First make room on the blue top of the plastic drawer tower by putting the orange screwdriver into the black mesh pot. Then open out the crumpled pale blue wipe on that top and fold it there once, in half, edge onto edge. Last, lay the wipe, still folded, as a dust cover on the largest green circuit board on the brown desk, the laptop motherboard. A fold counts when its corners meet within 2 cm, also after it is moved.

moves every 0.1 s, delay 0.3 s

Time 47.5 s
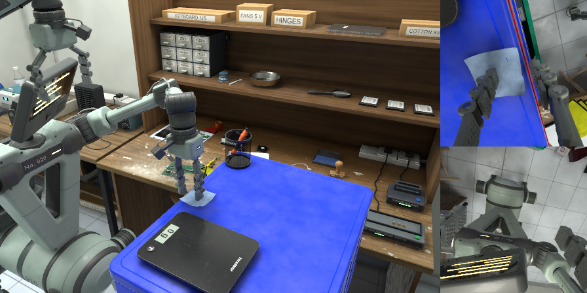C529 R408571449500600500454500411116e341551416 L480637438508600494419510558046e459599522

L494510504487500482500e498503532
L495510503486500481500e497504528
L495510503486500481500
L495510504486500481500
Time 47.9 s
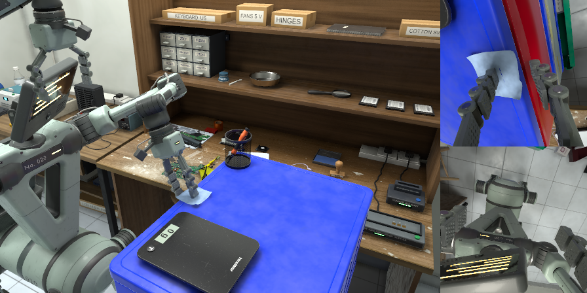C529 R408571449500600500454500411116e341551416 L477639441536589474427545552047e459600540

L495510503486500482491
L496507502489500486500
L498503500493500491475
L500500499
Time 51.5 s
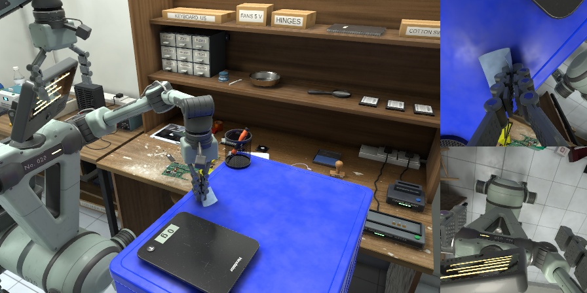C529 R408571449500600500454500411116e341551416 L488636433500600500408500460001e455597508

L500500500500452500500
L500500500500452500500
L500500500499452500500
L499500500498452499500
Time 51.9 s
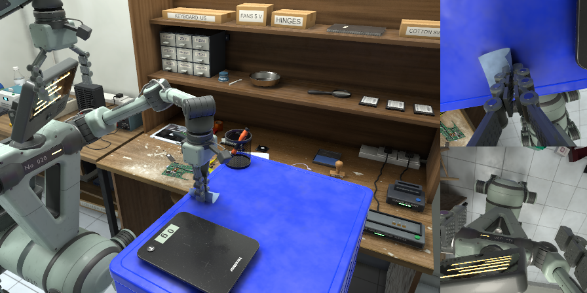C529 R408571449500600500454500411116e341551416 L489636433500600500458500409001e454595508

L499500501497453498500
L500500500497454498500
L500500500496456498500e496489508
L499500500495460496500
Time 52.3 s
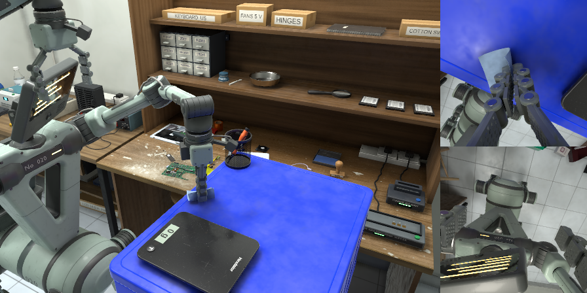C529 R408571449500600500454500411116e341551416 L489636433502600498530498405001e453593509

L499500502491473490500
L498500502488487483500
L497501502486495480500
L497501502486499479500
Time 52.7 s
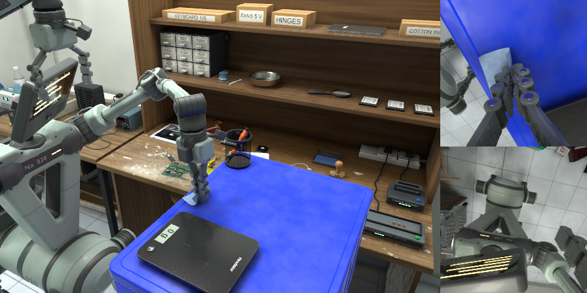C529 R408571449500600500454500411116e341551416 L488636433510599494579488440001e451588514

L498502502487500478500
L498502501487500478500
L497502501487500479500
L497503501488501480514
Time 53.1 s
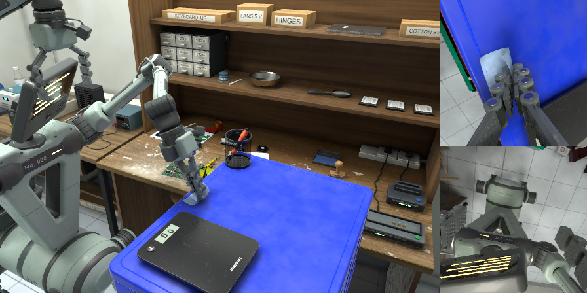C529 R408571449500600500454500411116e341551416 L487636434542587476574452453001e449582531

L498502500492501487500e507510510
L500500500497500494500e516520506
L503497500
L501495500
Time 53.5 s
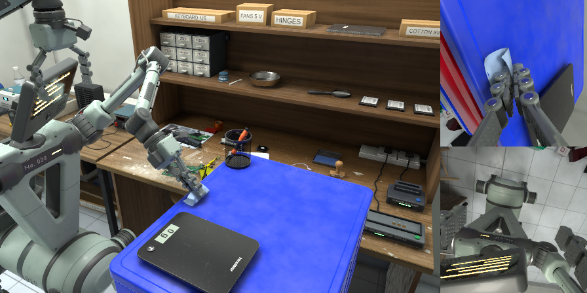C529 R408571449500600500454500411116e341551416 L485636434566564460553423464001e445578541

L494490504
L488485508500500500510
L485483510502503500500
L486485508505507501500
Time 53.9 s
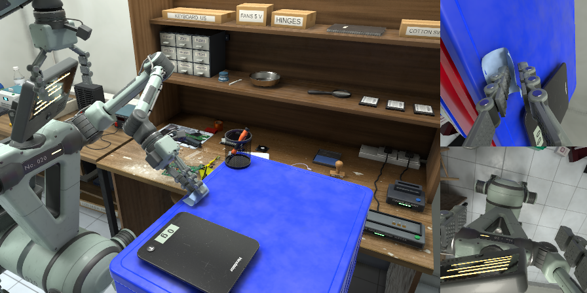C529 R408571449500600500454500411116e341551416 L485634434567562460551421465015e448583543

L493489504512517503500
L500493499519527505500
L504495497523532506500
L505496496523535507500
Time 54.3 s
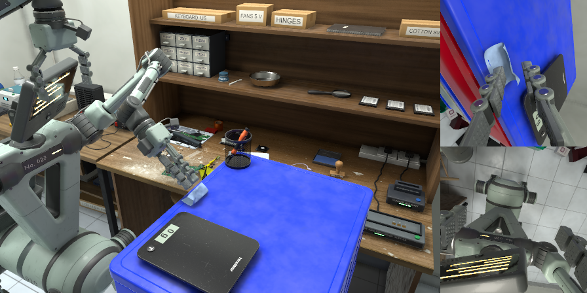C529 R408571449500600500454500411116e341551416 L479628438563565458549424456025e446581548

L504496496523536507500
L505496497524536506500
L505495497525537505500
L505495497524537505500
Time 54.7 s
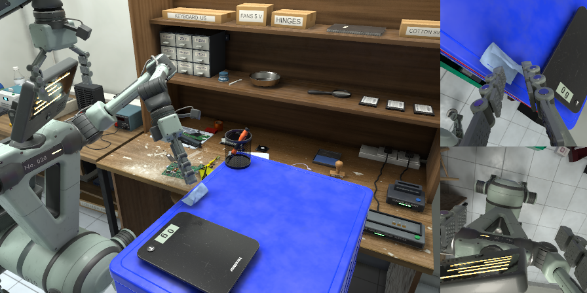C529 R408571449500600500454500411116e341551416 L481625437534585459523450416025e450585547

L507497496523535505500
L510499495521532505500
L512503494515522503500
L514507493507510501500
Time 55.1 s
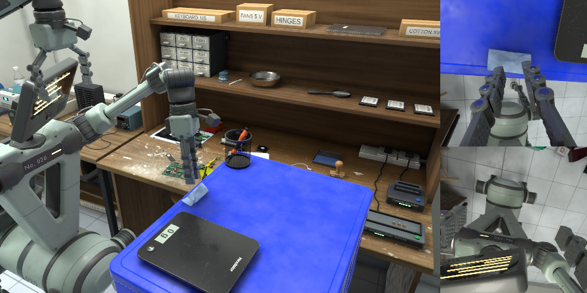C529 R408571449500600500454500411116e341551416 L483623436507598482474485405025e453587527

L511505496502503499500
hold
L501500500
hold
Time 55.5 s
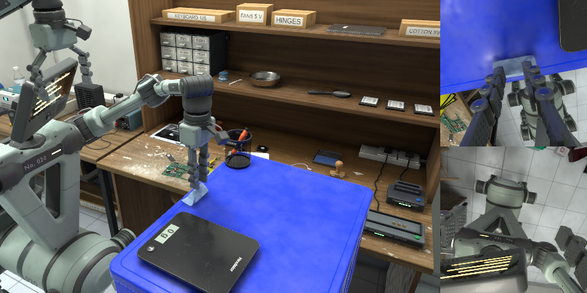C529 R408571449500600500454500411116e341551416 L488625433499600500449499414025e450591505

hold
L500502500
L498505501
L496509502
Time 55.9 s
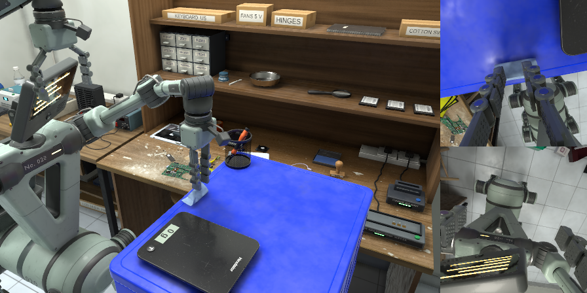C529 R408571449500600500454500411116e341551416 L488625433500600500449500414025e450591504

L495512503
L495513504
L495512503
L496512503
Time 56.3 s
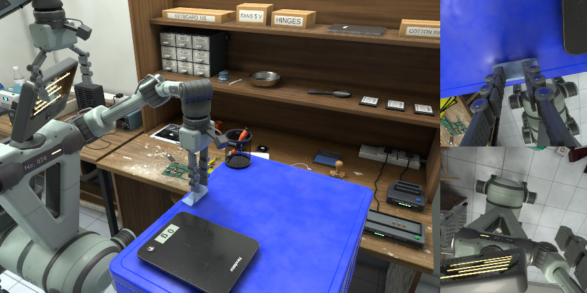C529 R408571449500600500454500411116e341551416 L487628433500600500449500414025e451591506

L496512502
L498511501
L499509500
L499506500
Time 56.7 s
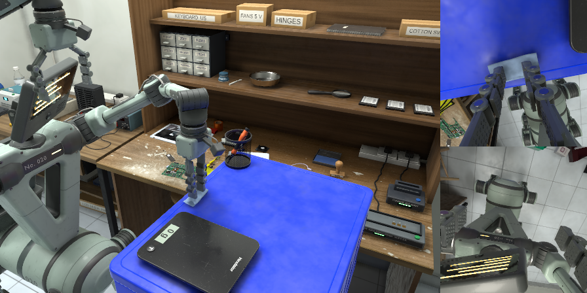C529 R408571449500600500454500411116e341551416 L485633435500600500449500414025e453593511

hold
L500498500501502501500
L500493501501505501521
L499491501500517500500
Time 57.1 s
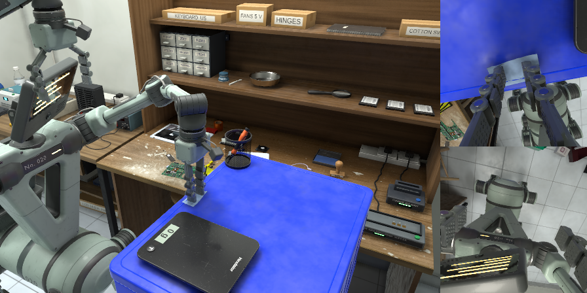C529 R408571449500600500454500411116e341551416 L484636435501600499449500414025e454594513

L498491501500531500500e497497501
L497494502500539500500
L497496501500543500500
L497497502500545500500
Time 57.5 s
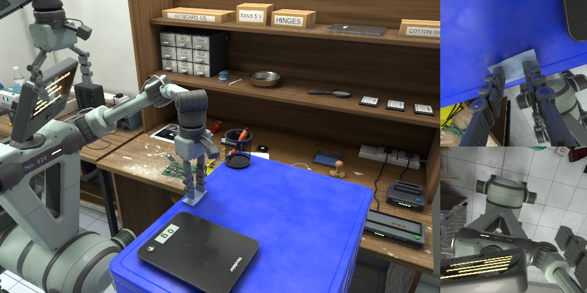C529 R408571449500600500454500411116e341551416 L484633435500600500433500426031e454593512

L497497502500546500500
L497497502500545500500
L497497502500544500500
L498497502500537500500
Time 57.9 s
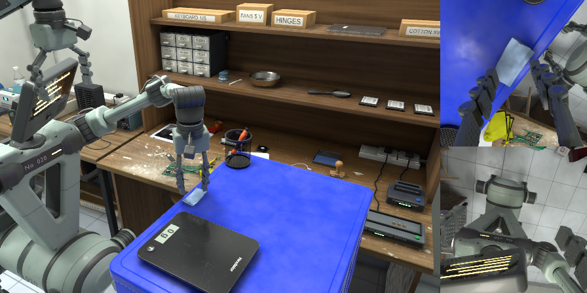C529 R408571449500600500454500411116e341551416 L483631436500600500401500483046e454594513

L498498501500528500500
L498499500500517500500
hold
hold
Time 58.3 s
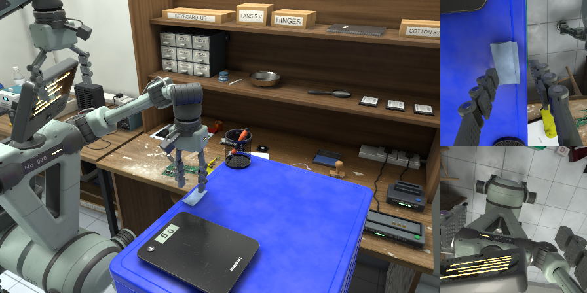C529 R408571449500600500454500411116e341551416 L482630437500600500409500542046e455596513

L497505501500497500500
L493509502500495500500
L494512502500496500500
L496514502500497501500
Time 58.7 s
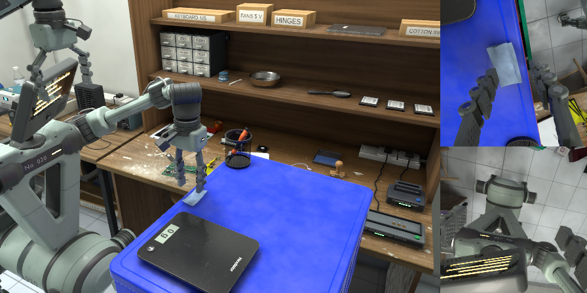C529 R408571449500600500454500411116e341551416 L481630437500600500414500551046e456596513

L498513501
L499509500499500499500
L498507501497500493500e501496515
L496508502494500488500
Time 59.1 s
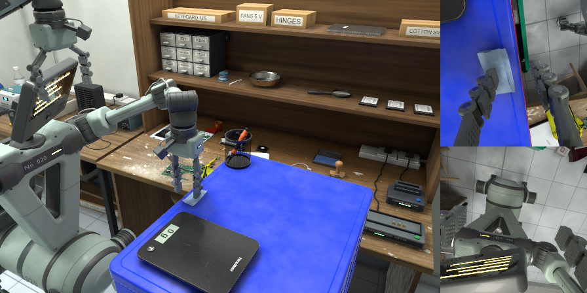C529 R408571449500600500454500411116e341551416 L479636438500600500411500546046e457598517

L495510503491500483500
L494510504490500480500
L493510505490500480500
L494510504490500480500
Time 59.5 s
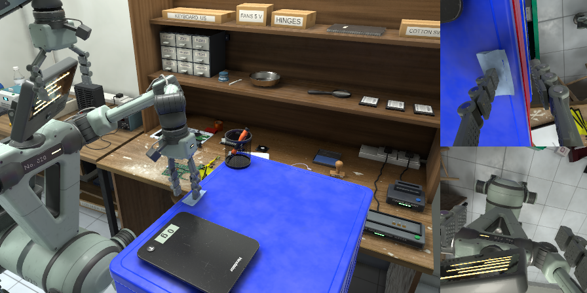C529 R408571449500600500454500411116e341550416 L478637438515599492412517545047e458597523

L495510503489500480500
L496510503489500480500
L496510503489500479500
L497510502490500479500
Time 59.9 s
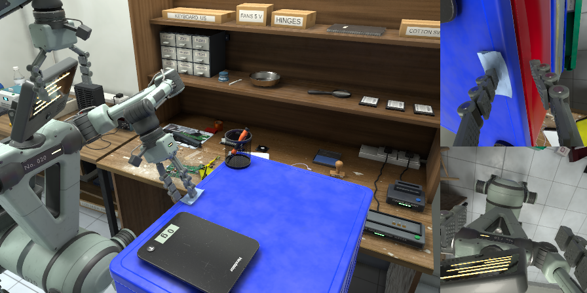C529 R408571449500600500454500411116e341551416 L475640440546585477424552539047e457595537

L496510502490501480500e501503502
L496509502490501481482e502504498
L498505502493500487500
L499502500496500493474
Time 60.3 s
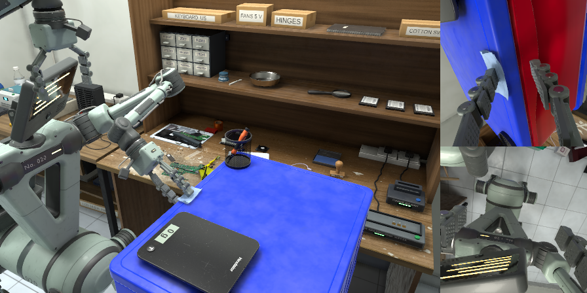C529 R408571449500600500454500411116e341551416 L474643441571560464447580527048e457597543

L501499499
L502497499500500500468
L502497499
L502500499501500501481
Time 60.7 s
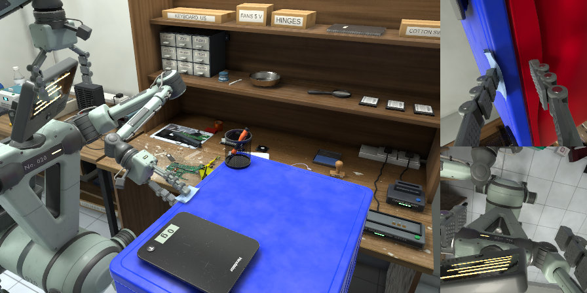C529 R408571449500600500454500411116e341551416 L473644441581542458463591519042e458598542

L501502500
L501500500502500502486
L501499500
L501498500
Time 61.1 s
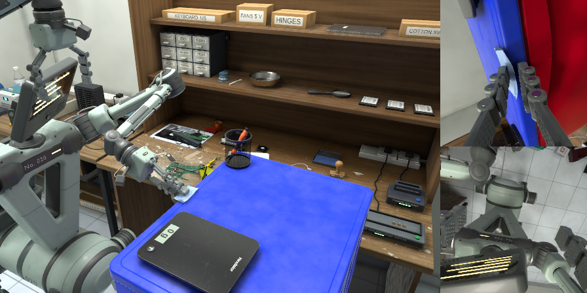C529 R408571449500600500454500411116e341551416 L473641441581541458464591518012e458597542

L502499500
L501497500
L501493501501501502500
L500490501502503504500
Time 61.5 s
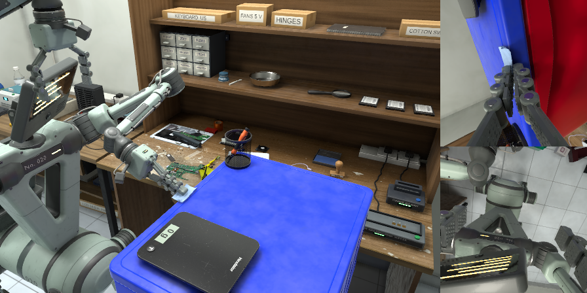C529 R408571449500600500454500411116e341551416 L473639441580542458462591520002e457596543

L498489502503504505500
L498489502502504504500
L499494501501502503500
hold
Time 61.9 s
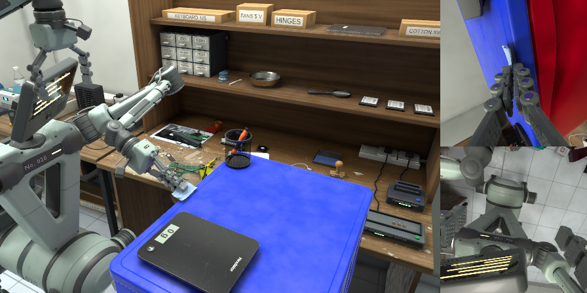C529 R408571449500600500454500411116e341551416 L473636441577547457459588523002e456596546

hold
hold
L501501506500500501500
L501501513501499503500e496499514
L503502524501498507500
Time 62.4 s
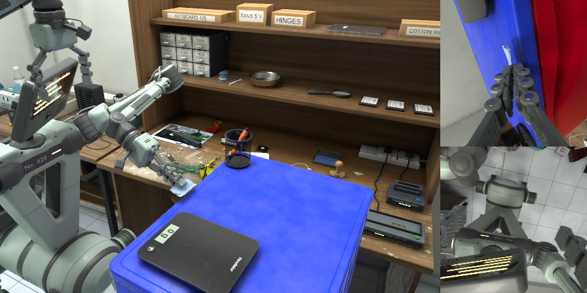C529 R408571449500600500454500411116e341551416 L473634441574550456457586525002e455595549

L504503535502497511500
L505504546503496514500
L506505553503495516500
L507506558503495517500e482522551
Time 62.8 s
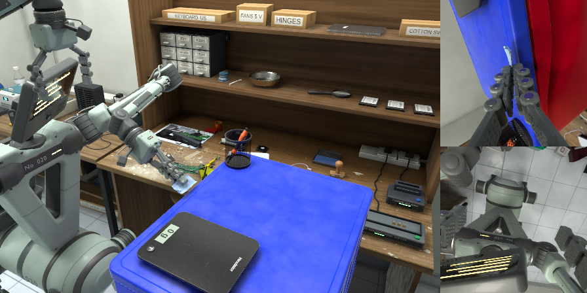C529 R408571449500600500454500411116e341551416 L473635447572554457452584525002e454596555

L507508561503495518500e479525549
L506511562504494519500e479526543
L506514561505494520500e479525537
L505518560505494521500
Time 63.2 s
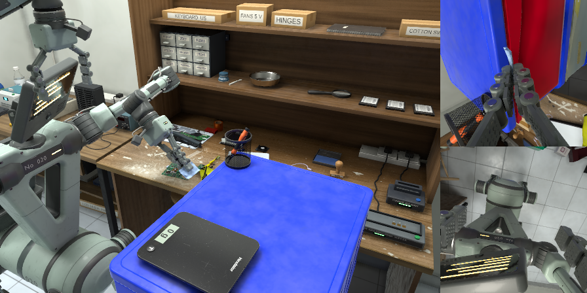C529 R408571449500600500454500411116e341551416 L476637470560571463432569525002e448604576

L504522560504494521500
L503524559504494521500
L503525559505494521500
L503525557505494521500
